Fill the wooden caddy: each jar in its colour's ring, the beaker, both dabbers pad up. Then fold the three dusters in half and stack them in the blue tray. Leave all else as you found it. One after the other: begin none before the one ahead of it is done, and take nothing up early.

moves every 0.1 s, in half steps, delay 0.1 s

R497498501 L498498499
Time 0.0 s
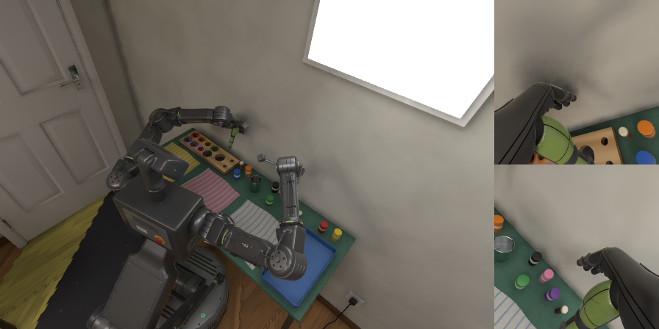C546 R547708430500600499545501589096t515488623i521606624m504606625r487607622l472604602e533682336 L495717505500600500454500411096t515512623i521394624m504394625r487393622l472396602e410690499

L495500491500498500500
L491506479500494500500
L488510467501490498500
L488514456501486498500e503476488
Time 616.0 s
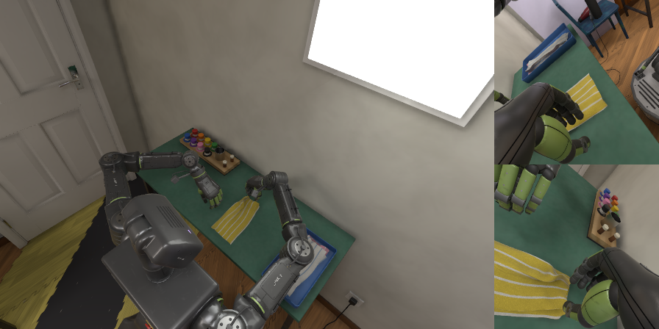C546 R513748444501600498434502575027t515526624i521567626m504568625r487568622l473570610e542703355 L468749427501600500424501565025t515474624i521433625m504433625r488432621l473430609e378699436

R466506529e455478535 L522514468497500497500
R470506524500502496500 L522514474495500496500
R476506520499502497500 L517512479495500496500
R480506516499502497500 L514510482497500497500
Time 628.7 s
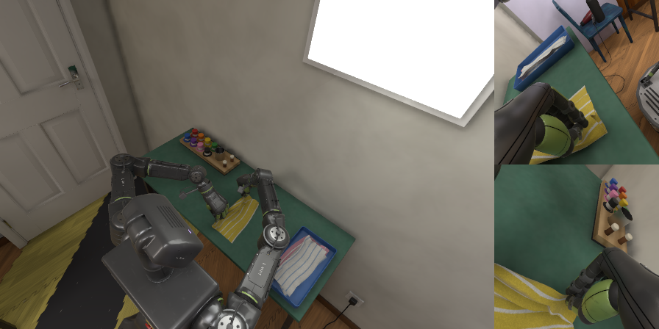C546 R505759453504600496436505577000t514535623i521546624m505546625r487547622l472549609e529705363 L476759417504600497424505565000t514454619i524448626m503451625r488449622l472447610e384703438

R497486497 L498494499t496525503i500482502m499480502r500481500l499485500
R497484497 L500492500t499524502i500480500m501484500l500483500
R497482497 L500490500i499483499m501487499r500491500
R497482497 L498490499t502506501m501492500r500493500l501491499
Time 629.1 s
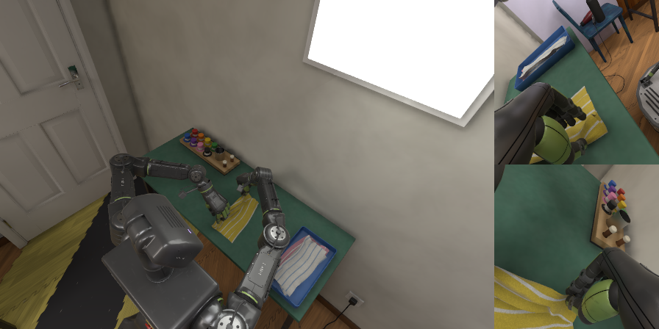C546 R504756453504600496436505577000t514535623i521546624m505546625r487547622l472549609e529704363 L476758418504600497424505565033t511479622i523430628m503432626r488431622l472430610e383703438

R497480497 L498492499498500499500i499496499m501495500
R498480495 L498492499t502500501i499499499l501497500
R496480494 L497492501r500499500
R496480494502498501500 L498490499t502499501
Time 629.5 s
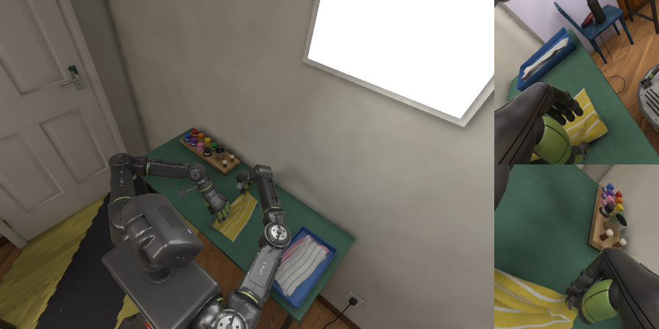C546 R503752453504600497436505577000t514535623i521546624m505546625r487547622l472549609e530702363 L475756419504600496424506565039t513481623i522427626m504427626r488426622l473425609e383702438

R496480494 L498490499
R497482492500498500500 L498490499501500498500i499500500
R499482493500498500500 L498492499
R498482495500498500500 L498492499t501500501
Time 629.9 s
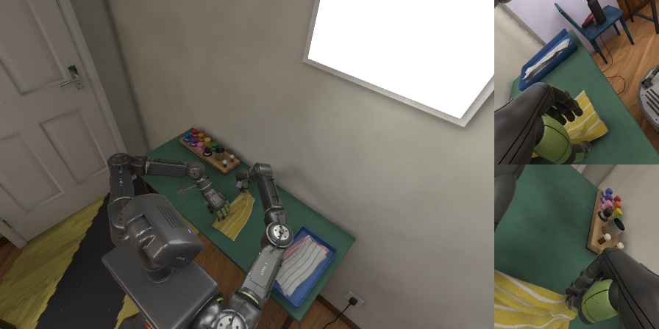C546 R503749452504600497435505576000t514535623i521546624m505546625r487547622l472549609e532701362 L475755419505600496424506565038t514480624i521427626m504427626r488426622l473425609e382702437

R498486495500498500500 L500492500498500499500
R498488495500498500500 L500494500t501500500
R498490495
hold
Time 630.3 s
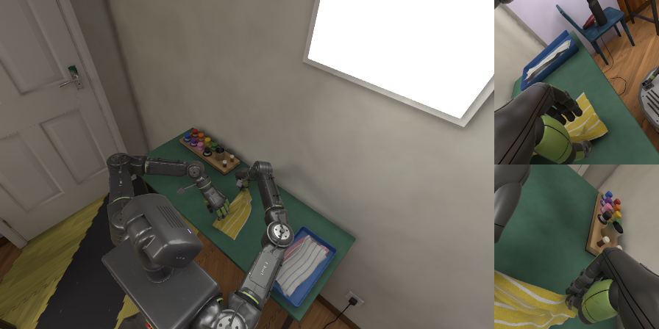C546 R502747452504600497434505575000t514535623i521546624m505546625r487547622l472549609e532700362 L475754419506600495424507565038t515480624i521427626m504427626r488426622l473425609e381702437

hold
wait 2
L499502497t500495500i500506500m500506500r500505500l500504500
L500508500
L500512500t500495500i500506500m500506500r500505500l500504500
